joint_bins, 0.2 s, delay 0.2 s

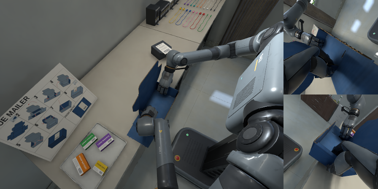R joints 15 43 -39 116 68 -70 -44, 426 -85 827, 0 -1 -100, -2 100 -1, 17, tips 17 31 123, 25 64 124, 6 65 123, -14 64 121. L joints 16 71 -54 128 59 -30 -50, 439 139 832, 44 -4 -90, 10 99 1, 0, tips 15 -40 123, 24 -53 124, 6 -53 124, -13 -53 121. Torso joints 695. Base. Camera 270 418 1565, 31 -45 -84, -85 -52 -4

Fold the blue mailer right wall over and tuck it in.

128 128 127 127 127 128 129 0 128 130 127 127 127 127 128 127 127 128 126 128 128 128 128 128 129 128 127 0 128 128 128 128 128 128 128 128 128 128 128 128 128 128 128 128
